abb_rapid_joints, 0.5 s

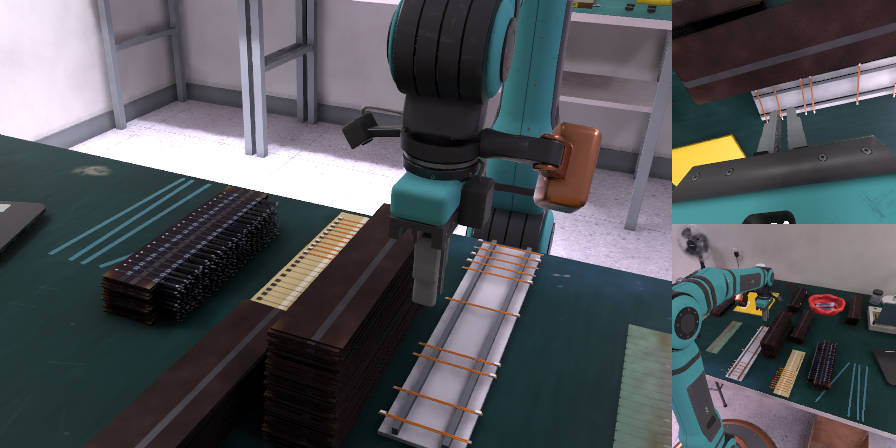R joints 1 0 108 0 72 -88, 642 -13 128, -1 0 -100, -100 6 1, 10. Camera 1165 100 470, -82 -33 -47, -37 93 1
MoveAbsJ [1.2,0.0,108.5,-0.3,71.7,-87.7], vmax, fine, tool0;
g_MoveTo 10.1;

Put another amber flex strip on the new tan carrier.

MoveAbsJ [-1.1,7.6,109.4,0.1,62.8,-85.6], vmax, fine, tool0;
